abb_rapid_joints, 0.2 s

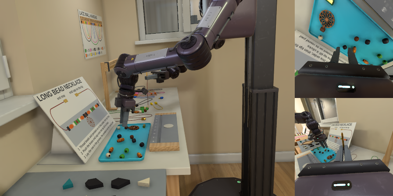R joints -25 48 -16 104 -4 32 -150, 443 -175 208, 71 71 0, 71 -71 -1, 4. L joints 34 33 -47 79 -65 -46 132, 529 190 74, 22 -4 -98, -48 87 -14, 24. Torso joints 835. Base. Camera 305 1141 417, 11 -96 -24, -99 -9 -8
T_ROB_R: MoveAbsJ [-25.3,47.7,-16.1,104.4,-4.3,32.2,-150.3], vmax, fine, tool0;
T_ROB_R: g_MoveTo 3.8;
T_ROB_L: MoveAbsJ [34.1,33.5,-46.8,78.8,-65.3,-45.5,131.6], vmax, fine, tool0;
T_ROB_L: g_MoveTo 24.4;
Set_torso [834.9];
Set_base [0.0,0.0,0.0];

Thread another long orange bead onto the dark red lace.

T_ROB_R: MoveAbsJ [-25.3,47.7,-16.1,104.4,-4.3,32.4,-150.4], vmax, fine, tool0;
T_ROB_R: g_MoveTo 0.0;
T_ROB_L: MoveAbsJ [38.7,29.4,-45.1,64.9,-71.9,-43.6,132.3], vmax, fine, tool0;
Set_base [-0.2,0.2,0.0];
